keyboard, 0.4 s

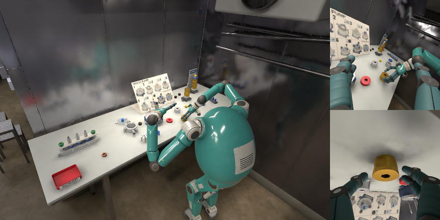R 214 919 1371, -49 84 23, -43 0 -90, 76, tips 0 -47 145, 12 45 146, -12 45 147. L 37 722 1211, 39 7 92, 85 -41 -33, 126, tips 0 75 145, 12 -74 147, -12 -74 147. Base. Camera 960, 2 53 85, 100 -4 0

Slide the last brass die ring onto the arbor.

R> f8 w1 x26 thumb 0 9 0 index 0 -14 0 middle 0 -14 0
